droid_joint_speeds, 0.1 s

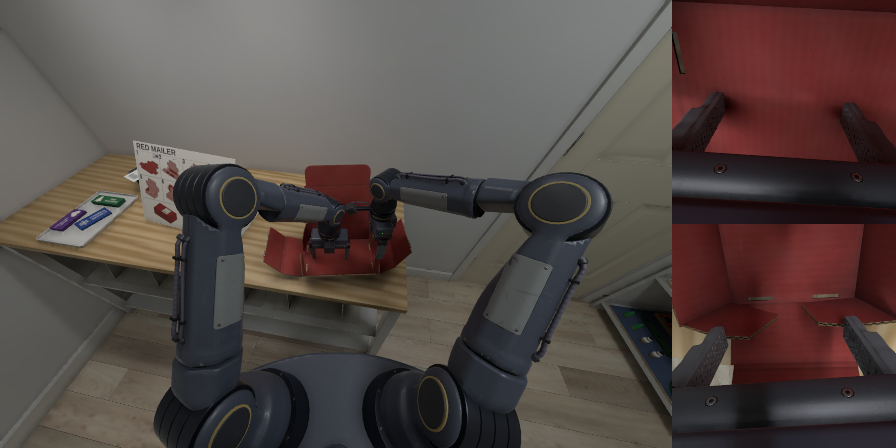R joints 10 41 35 93 -44 69 -51, 479 -129 92, -3 0 -100, 100 7 -3, 100. L joints -24 51 0 91 -25 49 41, 479 19 15, 1 0 -100, -1 -100 0, 100. Torso joints 457. Base. Head 0 49. Camera 47 0 668, 66 0 -75, 0 -100 0

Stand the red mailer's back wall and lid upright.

[-0.04, 0.02, -0.03, -0.03, -0.04, -0.02, 0.07, 0.09, 0.00, 0.00, 0.00, 0.00, 0.00, 0.00, 0.00, 0.09, 0.000, 0.000, 0.000, 0.00, 0.00, 0.00]
